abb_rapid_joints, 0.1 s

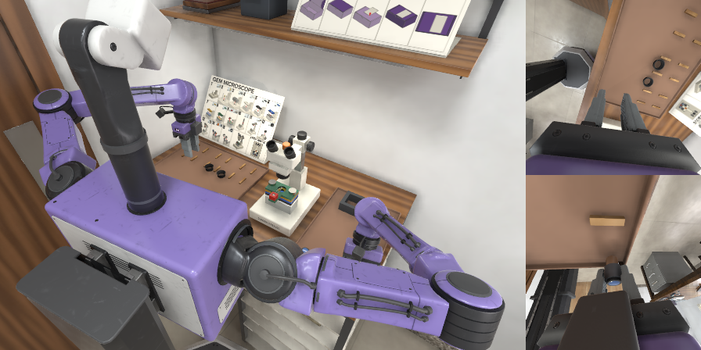R joints 136 84 21 119 -46 -114 65, 293 -394 53, -47 -4 -88, 7 -100 1, 28. L joints 118 59 71 115 -40 -109 -2, 450 230 221, -1 0 -100, 100 0 -1, 30. Torso joints 829. Base. Camera -203 -354 812, 69 33 -64, 43 -90 0
T_ROB_R: MoveAbsJ [136.2,83.8,21.1,119.0,-46.4,-114.1,65.0], vmax, fine, tool0;
T_ROB_R: g_MoveTo 28.5;
T_ROB_L: MoveAbsJ [117.7,59.0,71.3,114.5,-39.7,-108.8,-2.0], vmax, fine, tool0;
T_ROB_L: g_MoveTo 29.7;
Set_torso [829.2];
Set_base [0.0,0.0,0.0];

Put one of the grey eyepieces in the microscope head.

T_ROB_R: MoveAbsJ [141.6,87.0,21.0,120.4,-41.0,-123.2,70.6], vmax, fine, tool0;
T_ROB_R: g_MoveTo 0.1;
